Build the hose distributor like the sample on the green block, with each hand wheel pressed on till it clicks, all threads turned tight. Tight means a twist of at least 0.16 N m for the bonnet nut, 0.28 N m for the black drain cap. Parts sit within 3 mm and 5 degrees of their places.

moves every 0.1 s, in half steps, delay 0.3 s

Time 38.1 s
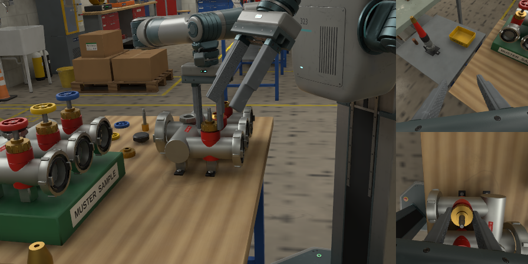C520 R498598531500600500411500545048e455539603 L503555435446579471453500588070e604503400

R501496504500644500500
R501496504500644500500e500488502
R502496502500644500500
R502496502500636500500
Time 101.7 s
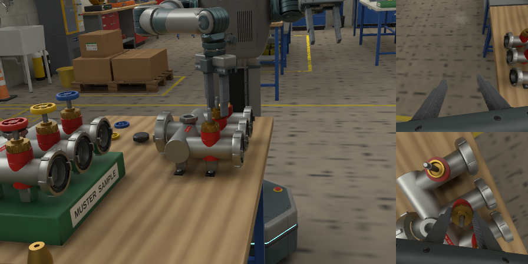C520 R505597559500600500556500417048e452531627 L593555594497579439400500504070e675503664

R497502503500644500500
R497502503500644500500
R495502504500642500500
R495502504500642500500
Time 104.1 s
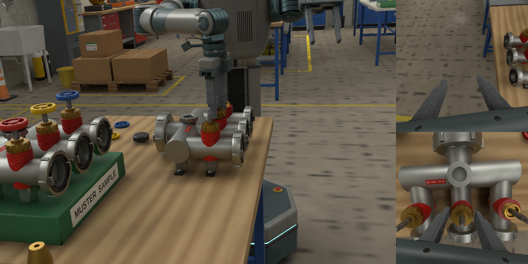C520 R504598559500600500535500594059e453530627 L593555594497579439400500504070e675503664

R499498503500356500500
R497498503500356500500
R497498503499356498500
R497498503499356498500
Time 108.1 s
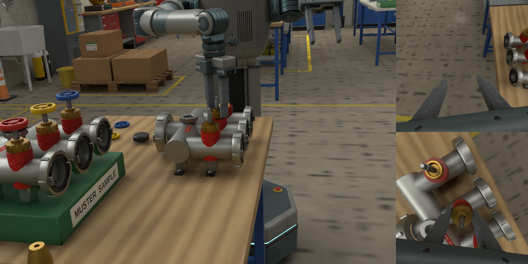C520 R504598559500600500552500415048e452532627 L593555594497579439400500504070e675503664

R497496503500644500500
R497496503501644502500
R497496503501644502500e511492500
R497496503501644502500
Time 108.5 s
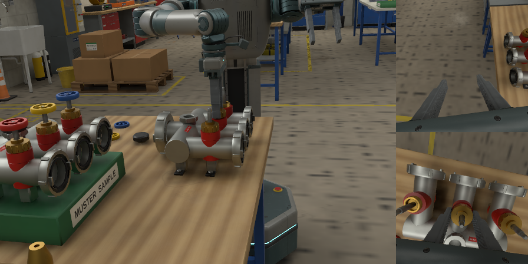C520 R504598559500600500473500404048e452532627 L593555594497579439400500504070e675503664

R497496503500644500500
R497496503500644500500
R497496503500642500500
R497496503500644500500
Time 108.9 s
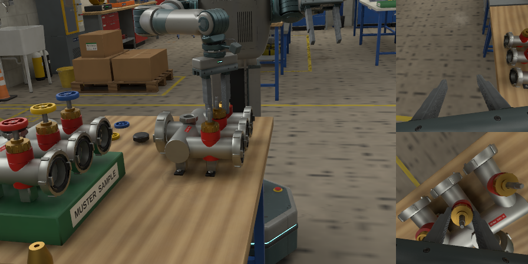C520 R504598559500600500411500455048e453531627 L593555594497579439400500504070e675503664

R497496503501644502500
R497496503501644502500
R497494503501644502500
R497494503501644502500
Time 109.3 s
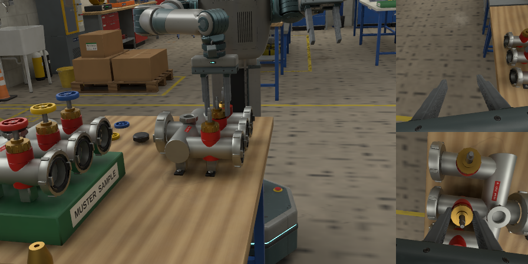C520 R504598559500600500406500535048e452531627 L593555594497579439400500504070e675503664

R497494503501644502500
R497494503501644502500
R497494503501644502500
R497494503501636502500
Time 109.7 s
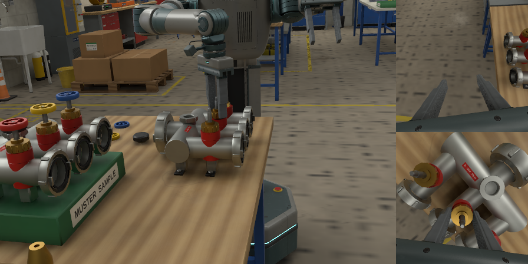C520 R504598559501600500463500593048e452530627 L593555594497579439400500504070e675503664

R497494503501598502500
R497494503500546500510
R497494503500474500500
R499496503500414500500
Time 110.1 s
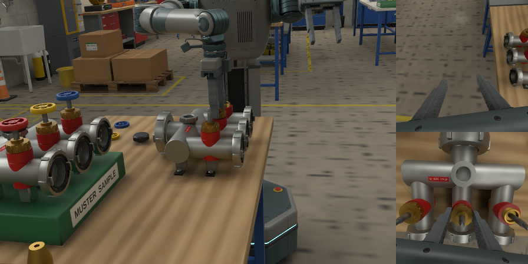C520 R504598559500600500541500591048e452530627 L593555594497579439400500504070e675503664

R499500503500376500500
R499500503500362500500
R499500503500358500500
R499498503500356500500
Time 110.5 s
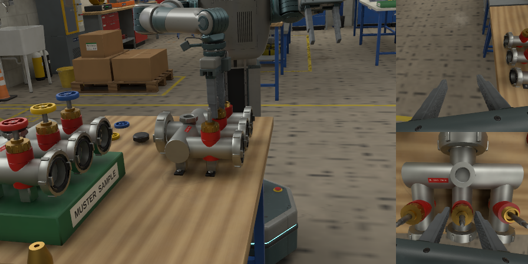C520 R504597559500600500527500596058e453529627 L593554594497579439400500504070e675503664

R499498503500356500500
R499498503500356500500
R499498503500356500500
R499498503500356500500
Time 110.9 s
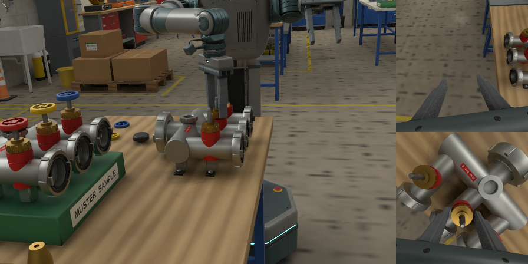C520 R504597559500600500448500585058e453530627 L593555594497579439400500504070e675503664

R499498503500356500500
R499498503501356497500
R499498503501358497500
R497498503502358499500
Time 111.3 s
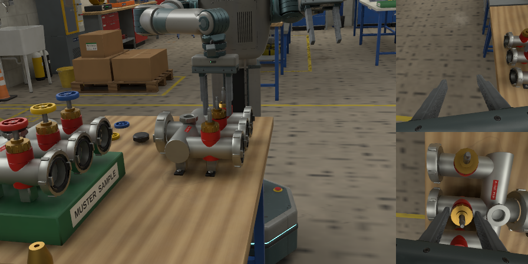C520 R504597559499600500402500519058e453531627 L593555594497579439400500504070e675503664

R498498505500356500500
R498498505500356500500
R500498504499356498500
R499498503499358498500
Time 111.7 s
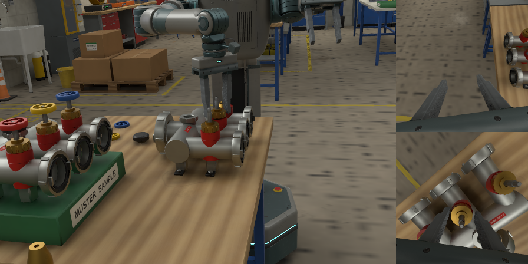C520 R504597559500600500419500441058e453531627 L593555594497579439400500504070e675503664

R499498503500358500500
R496498501500356500500
R497498503500356500500
R497498503500356500500
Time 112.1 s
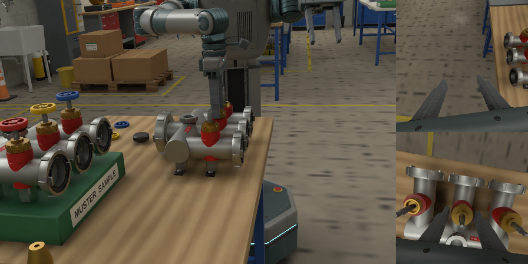C520 R504597559500600500489500401058e452531627 L593555594497579439400500504070e675503664

R497498503500356500500
R499498503500356500500
R499498503500358500500
R499498503500358500500
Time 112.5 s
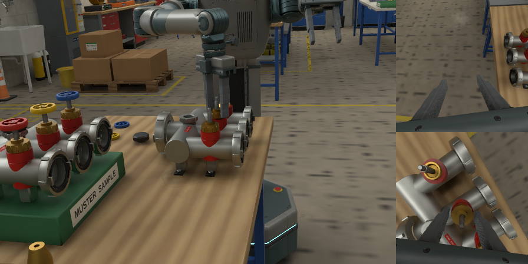C520 R504597559500600500566500425058e452532627 L593555594497579439400500504070e675503664

R499498503500356500500
R497498503500364500500
R497498503500402500500
hold
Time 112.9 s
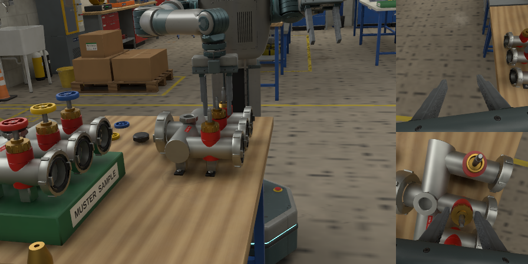C520 R504597559500600500600500497058e453532627 L593555594497579439400500504070e675503664

R499498503500480500500
hold
hold
hold
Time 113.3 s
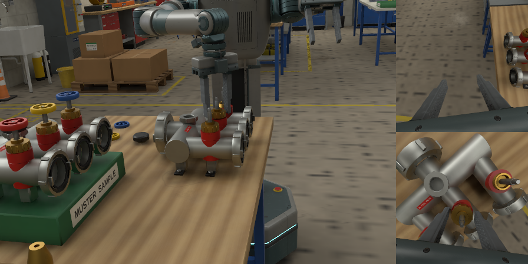C520 R504598559500600500588500548058e452532627 L593555594497579439400500504070e675503664

R497498503500548500485
R497498503500594500500
R497498503500628500500
R497498503500640500500
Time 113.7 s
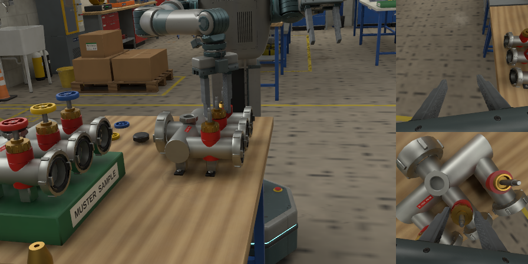C520 R504598559500600500588500548056e453532627 L593555594497579439400500504070e675503664

R497498503500642500494
R497498503500644500500
R497498503500644500500
R497498503500644500500
